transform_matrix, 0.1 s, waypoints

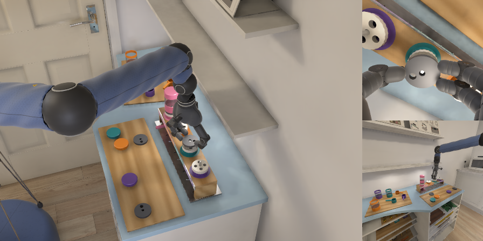R 830 -464 128, 7 0 -100, -40 92 -2, 45, tips 0 -36 160, 15 31 161, -15 32 161. Camera 363 -1403 1152, 31 68 -66, 90 -43 -1
matrix: -0.914 -0.400 0.070 0.830 -0.401 0.916 0.005 -0.464 -0.066 -0.024 -0.998 0.128; gripper: 0.045; thumb: 0.000 -0.036 0.160; index: 0.015 0.031 0.161; middle: -0.015 0.032 0.161

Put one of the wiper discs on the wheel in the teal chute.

matrix: -0.914 -0.399 0.069 0.830 -0.400 0.917 0.012 -0.465 -0.068 -0.016 -0.998 0.124; gripper: 0.030; thumb: 0.000 -0.025 0.156; index: 0.015 0.022 0.158; middle: -0.015 0.022 0.157
